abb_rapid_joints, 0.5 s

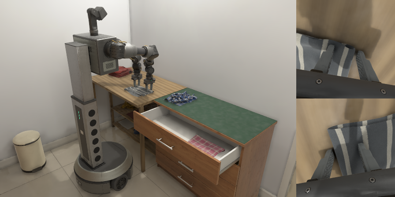R joints 81 0 -127 64 -54 10 69, 545 -86 794, -6 0 -100, -100 0 6, 50. L joints 80 2 -124 65 -56 7 67, 546 95 794, -5 0 -100, 100 1 -5, 46. Torso joints 807. Base. Camera -935 -1616 1670, 63 66 -41, 72 -70 -2
T_ROB_R: MoveAbsJ [81.0,0.2,-127.0,64.2,-53.7,9.9,69.1], vmax, fine, tool0;
T_ROB_R: g_MoveTo 49.8;
T_ROB_L: MoveAbsJ [80.0,2.3,-123.7,64.8,-56.0,7.1,67.2], vmax, fine, tool0;
T_ROB_L: g_MoveTo 45.7;
Set_torso [807.2];
Set_base [0.0,0.0,0.0];

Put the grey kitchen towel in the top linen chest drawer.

T_ROB_R: MoveAbsJ [80.7,0.3,-126.9,64.5,-53.8,9.8,69.2], vmax, fine, tool0;
T_ROB_R: g_MoveTo 40.7;
T_ROB_L: MoveAbsJ [79.6,2.2,-123.7,64.6,-56.1,7.5,67.1], vmax, fine, tool0;
T_ROB_L: g_MoveTo 35.7;
